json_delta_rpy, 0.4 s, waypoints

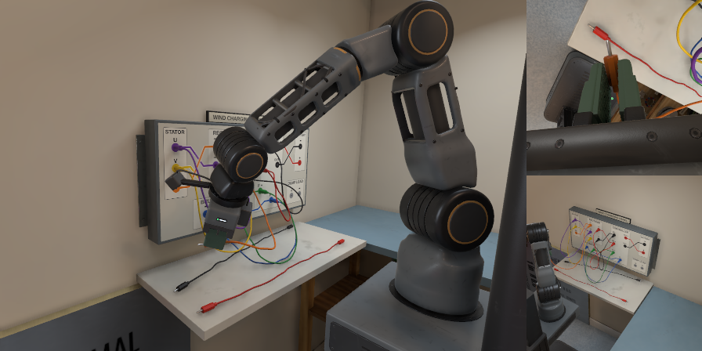R 374 289 174, 44 -7 -90, 63 -68 36, 12. Base. Camera -62 615 378, 69 -71 -15, -72 -70 3

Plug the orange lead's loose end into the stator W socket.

{"arm": {"position": {"x": 16.6, "y": 4.3, "z": 45.4}, "rotation": {"roll": -8.7, "pitch": -12.2, "yaw": -19.6}, "grip": 0.00}}
